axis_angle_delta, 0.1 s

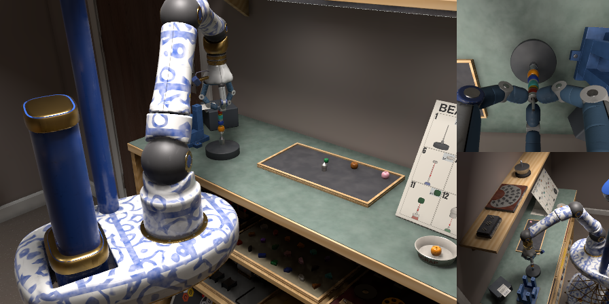R 365 388 152, 0 -1 -100, 18 98 -1, 13, tips 0 -15 132, 13 7 132, -12 7 132. Base. Camera -231 -987 694, 37 83 -42, 90 -43 -5

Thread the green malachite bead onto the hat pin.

position: 0.0 0.0 0.4; gripper: 2.3; thumb: 0.0 -0.5 0.0; index: 0.4 0.3 0.0; middle: -0.4 0.2 0.0
base: 0.0 0.0 0.0
